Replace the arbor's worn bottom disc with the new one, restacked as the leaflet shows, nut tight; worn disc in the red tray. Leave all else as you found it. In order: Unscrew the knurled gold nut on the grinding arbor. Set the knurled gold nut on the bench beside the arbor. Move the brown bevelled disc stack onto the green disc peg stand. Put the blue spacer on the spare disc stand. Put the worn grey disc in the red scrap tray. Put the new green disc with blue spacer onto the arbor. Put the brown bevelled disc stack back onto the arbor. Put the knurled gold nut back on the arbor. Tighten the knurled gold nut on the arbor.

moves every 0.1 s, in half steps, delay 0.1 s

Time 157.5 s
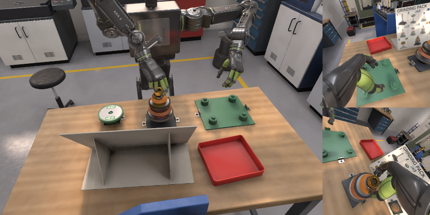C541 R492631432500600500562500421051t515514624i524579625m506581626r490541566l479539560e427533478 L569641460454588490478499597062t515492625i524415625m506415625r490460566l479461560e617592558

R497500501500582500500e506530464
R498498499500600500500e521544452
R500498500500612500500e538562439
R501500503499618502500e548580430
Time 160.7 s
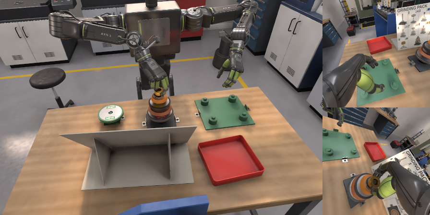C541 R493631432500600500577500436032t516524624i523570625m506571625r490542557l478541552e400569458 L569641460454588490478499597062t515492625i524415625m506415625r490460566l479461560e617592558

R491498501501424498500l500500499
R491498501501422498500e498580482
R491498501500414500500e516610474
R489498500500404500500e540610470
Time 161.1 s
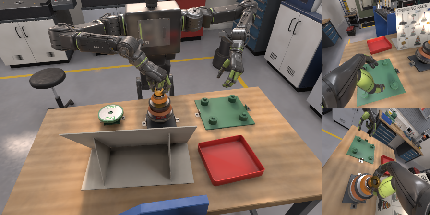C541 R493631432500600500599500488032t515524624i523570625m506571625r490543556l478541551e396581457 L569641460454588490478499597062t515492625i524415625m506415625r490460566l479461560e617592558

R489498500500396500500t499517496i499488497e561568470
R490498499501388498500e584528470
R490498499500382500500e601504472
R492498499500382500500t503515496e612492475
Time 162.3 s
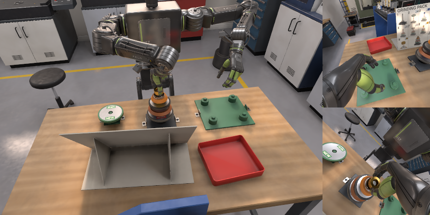C541 R492630431500600500472500596033t513522624i524568625m507570625r490543556l478541551e440582449 L569641460454588490478499597062t515492625i524415625m506415625r490460566l479461560e617592558

Rt503514497m499493498
Rt503512498i499495499m500494498
Rt502511498m500494498
hold
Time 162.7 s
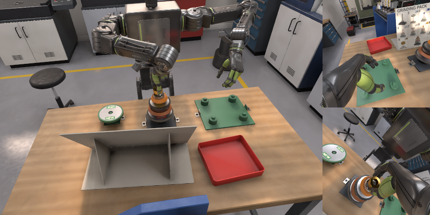C541 R491629431500600500473500596033t515522625i523569625m506570625r490543556l478541551e441581449 L569641460454588490478499597062t515492625i524415625m506415625r490460566l479461560e616592558

Ri499495499
hold
hold
R497486503e505484504
R493476502500504500500e502474505
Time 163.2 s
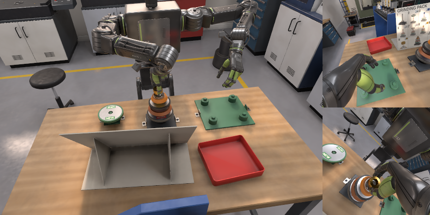C541 R491629431500600500473500596033t515522625i523569625m506570625r490543556l478541551e441582449 L569641460454588490478499597062t515492625i524415625m506415625r490460566l479461560e616592558

R484470499500522500500e480478504
R470470494500546500500e452488498
R454476486500572500500e415492500
R441488482500594500500e386494505
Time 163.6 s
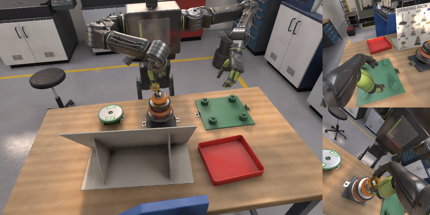C541 R487624430499600500497500600033t516522625i523569625m506570625r490543556l478541551e435577449 L569641460454588490478499597062t515492625i524415625m506415625r490460566l479461560e616592558

R431502478501604498500e368496515
R426512476501606498500e360500530
R428522477500606500500e367502543
R433534479500606500500t499511498e376504552
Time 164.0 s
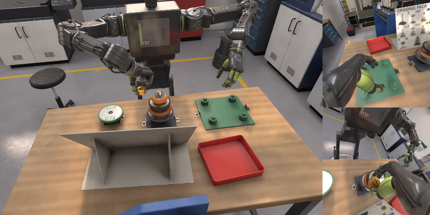C541 R473625425500600500567500574033t516522625i523569625m506570625r490543556l478541551e408576453 L568641460454588490478499597062t515492625i524415625m506415625r490460566l479461560e616592558

R445552483500606500500e389508557
R456564487500604500500e408506557
R473568493500598500500e437496546
R486566497497590501500e467480533
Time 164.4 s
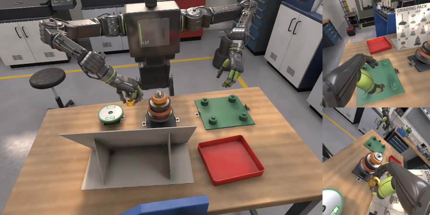C541 R462638421500600501600500505033t514522625i523568625m507570625r490543556l478541551e385577464 L569641460454588490478499597062t515492625i524415625m506415625r490460566l479461560e616592559

R494556500497574501500e492468518
R497540501498552499500t501510498i500497499m500495498e506466508
R499528502498538499500
R499526502499532502500
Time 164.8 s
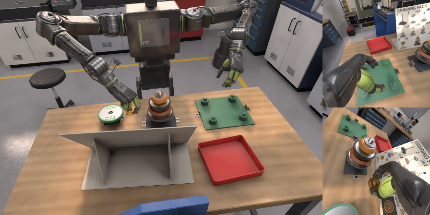C541 R461649420500600500590500457033t514522625i523568625m507570625r490543556l478541551e381572469 L569641460454588490478499597062t515492625i524415625m506415625r490460566l479461560e616592558

R497524501499532502500t501512498i500496499m499493498
R497524501500534500500t501515497i499494499m499491498e539460490
R498526506500534500500t501516496i499493498m500491497e520492490
R498540506500536500500t501516496m500490497e493542485
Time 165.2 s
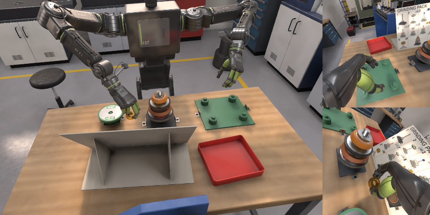C541 R461655421500600500577500437032t515522625i523568625m506570625r490543556l478541551e388563468 L569641460454588490478499597062t515492625i524415625m506415625r490460566l479461560e616592558

R497552501500540500500t501515497m500491497e475584481
R497556497498534499500e474596483
R496556499e481590489
R497550501e485576495
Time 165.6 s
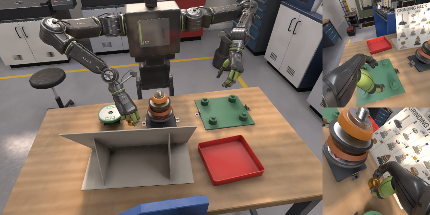C541 R461666421500600500560500420032t515522625i523568625m506570625r490543556l478541551e385577464 L569641460454588490478499597062t515492625i524415625m506415625r490460566l479461560e616592558

R499540502t500514497i500495499e488562498
R499530502e494544500 Le501504498
R499524502m500492497
R497514501
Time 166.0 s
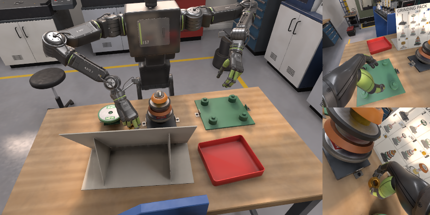C541 R461675420500600500560500420032t515522624i524568625m506570625r490543556l478541551e382590463 L569641460454588490478499597062t515492625i524415625m506415625r490460566l479461560e616591558

R497504501t501513497i499496499m500493498
Rt501515497
hold
Rt501519496i499494499m499491497
Rt501510499i500497500m500495499 L489498496
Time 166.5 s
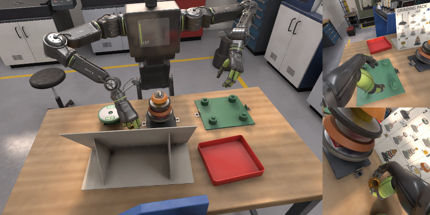C541 R461676420500600500560500420032t515521624i523567625m507569624r490543556l478541551e382592463 L569641460454588490478499597062t515492625i524415625m506415625r490460566l479461560e617592558

Rt500499500i501500500m501500500 L470500488
Rt500498500i500502500m500502500 L448504478
Rt500496500i500505500m500504500 L428506469
R497490503t500500499i499501500m500501500 L414506462
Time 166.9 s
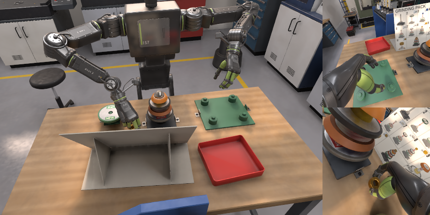C541 R461676420500600499560500420035t515519625i524568625m507571625r490543556l478541551e382592463 L563641457454588490478499597062t515492625i524415625m506415625r490460566l479461560e618594552

R499466504t500498500i500502500m500502500 L406506459
R502448505t500489500i500513500m500512500r500499502l501499504 L406506461
R507444509t500489500i500514500r500498506l500499503 L406506461
R509454510501504496500i500511500r500500505l501498506 L406508459
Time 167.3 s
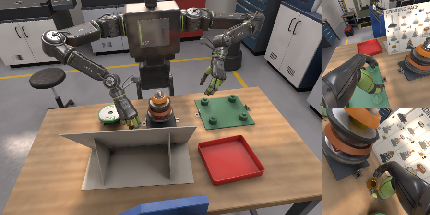C541 R461670421500600500560500420044t514516624i524574625m507576625r490542557l478541551e382588464 L544643448454588490478499597062t515492625i524415625m506415625r490460566l479461560e618601529

R508472507503512491500t501498500m499503501r500499503l500499503 L407508457e455528379
R506484506505518487500i500502500r500500502e494500504 L412512461
R509486510506524483500r500500502l500500502 L422520469
R514482513507526479500r500500502l501499502 L435530480
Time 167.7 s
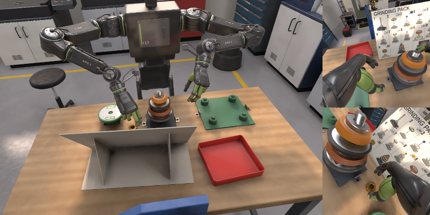C541 R463664422506600501553498415062t515508624i524584625m506585625r490541562l478539556e380586466 L525646439454588490478499597062t515492625i524415625m506415625r490460566l479461560e609607504

R518486517507528479500r500500502l501499502 L449538489
R519488517507528479500r500500502l501500502 L460540494
R520488515507528479500r500500502 L471536498
R522488516508528477500r500499501 L481526500
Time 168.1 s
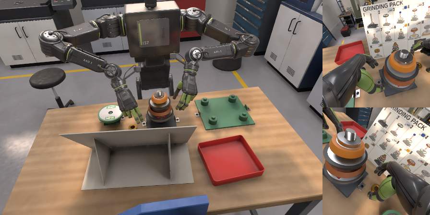C541 R467661425522598504535496406062t515508624i524585625m506585626r490541565l479538559e378590467 L512654435454588490478499597062t515492625i524415625m506415625r490460566l479461560e601614493

R522488516508528477500r500499501
R520490515507528479500
R519490517507526481500m500501500
R518492517505522485500
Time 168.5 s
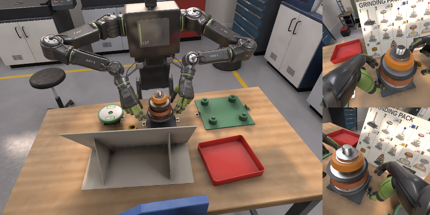C541 R472659428538592503514498401062t515508624i524585625m506585626r490540566l479539560e378595467 L510657435454588490477499597062t515492625i524415625m506415625r490460566l479461560e598617491

R513494511504516489500e506506494
R508496507503510492500
R503496503501504496500
hold
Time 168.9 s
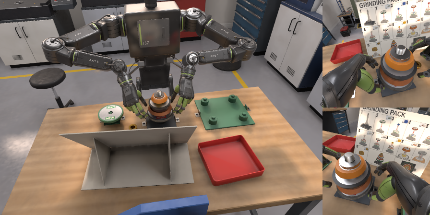C541 R475657430547588500501500400062t515508624i524585625m506586626r490540566l479539560e379598466 L510657435454588490477499597062t515492625i524415625m506415625r490460566l479461560e599617491

R499498502
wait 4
R501498503 L501500503
hold
hold
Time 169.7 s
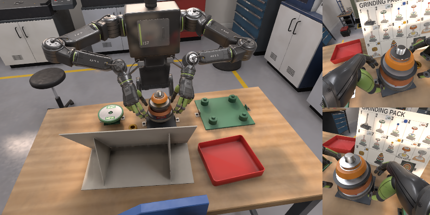C541 R476657430547588501500500400062t515508624i524585625m506586626r490540566l479539560e379598466 L510658435454588490477499597062t515492625i524415625m506415625r490460566l479461560e599617491

R501498503
hold
R504500501 L500498500
R514502503 L489504496
R525504502500498500500 L477508492
R528504504 L475506493500498500500e478504478
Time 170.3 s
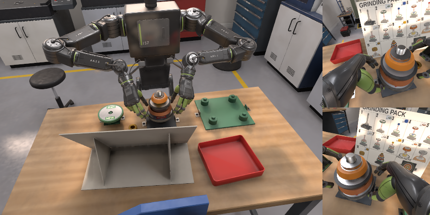C541 R477658430547588501500500400062t515508624i524585625m506586626r490540566l479539560e380598465 L509658434454588490478499597062t515492625i524415625m506415625r490460566l479461560e598618491

R524500504 L476498496
R515486505 L483484500
R509470505t501500500 L490470503
R509450505 L492450504499502502500
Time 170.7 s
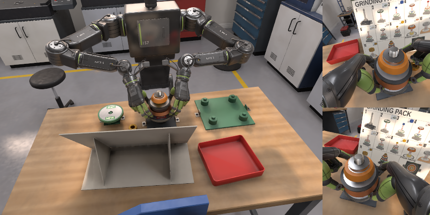C541 R481658430547588501501501400063t513508624i523586625m506586626r490540566l479539560e384599462 L505659433455589490476499597063t512492624i523414625m506415625r490460566l479461560e594618487

R507438505t504500500 L494438504t504499500i502501500
R505434504e499460502 L494434504t505499500
R505436504t506501501i502498501e499458502 L495438502t506499500
R505446504 L497446503t507499500i502503500
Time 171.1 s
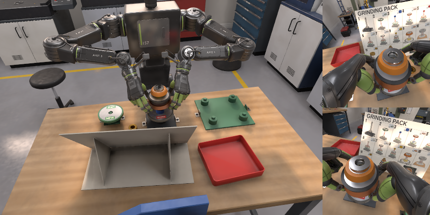C541 R482648430547588501501501400063t512508624i522586625m506586626r490540566l479539560e383593463 L505648433454588490477499597063t512492624i523413625m506415625r490460566l479461560e594613485

R505456504t507501500i503498500 L497456503
R505474504t506500500i502500500m500499500 L495474502t507498501
Rt504500500i501500500r500500499l500500499 Lt507498501i501504501
R507492505t503500500
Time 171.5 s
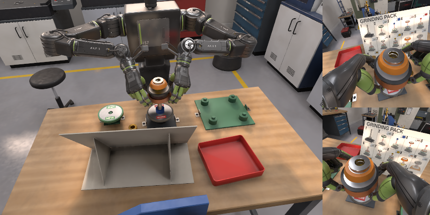C541 R481640430547588501501501400063t512508624i524586625m506586626r490540566l479539560e383588463 L505640433454588490477499597064t513493624i524413625m506415625r490460566l479461560e594609484

hold
Ri501500500r500500499 Lt504498500i500501500r500500499
L494494504t502498500l500500499
hold
Lr500500499
